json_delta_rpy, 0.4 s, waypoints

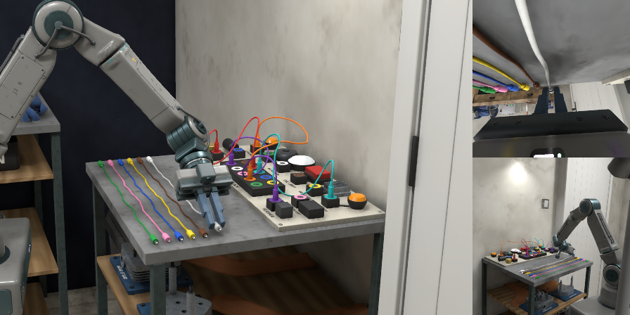R 555 -157 26, 16 -81 -57, 98 18 1, 10. Base. Camera 314 -1588 606, 18 94 -29, 98 -19 2

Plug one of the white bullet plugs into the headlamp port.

{"arm": {"position": {"x": 27.3, "y": 14.5, "z": 113.8}, "rotation": {"roll": 13.0, "pitch": 2.4, "yaw": 0.3}, "grip": 0.00}}
